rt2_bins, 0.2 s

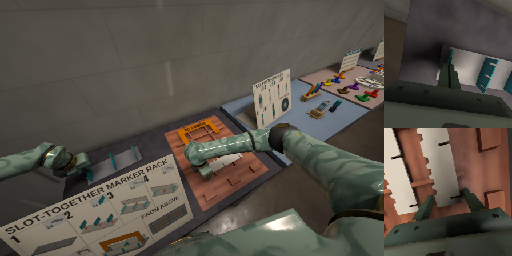R 383 -158 18, 5 -26 -97, -98 -22 1, 71. L 519 388 47, 22 1 -98, 30 -95 5, 2. Base. Camera 124 -22 629, 66 -18 -72, -26 -97 0

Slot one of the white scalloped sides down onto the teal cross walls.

0 128 128 128 128 128 128 151 127 127 119 136 129 128 255 128 128 128
